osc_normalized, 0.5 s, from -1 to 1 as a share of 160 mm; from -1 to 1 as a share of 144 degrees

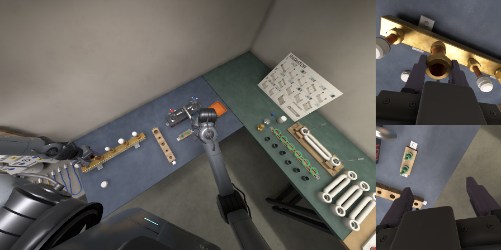R 462 33 231, 0 0 -100, 0 -100 0, 94. L 93 600 133, 0 0 -100, 91 -41 0, 40. Base. Head 22 69. Camera 212 21 945, 34 14 -93, 37 -93 0

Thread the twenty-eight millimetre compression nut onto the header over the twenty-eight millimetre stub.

[0.000, 0.000, 0.000, 0.000, 0.000, 0.000, -1.00, 0.001, -0.001, -0.080, 0.000, 0.000, 0.000, 0.35, 0.000, 0.000, 0.000, 0.000, 0.000]
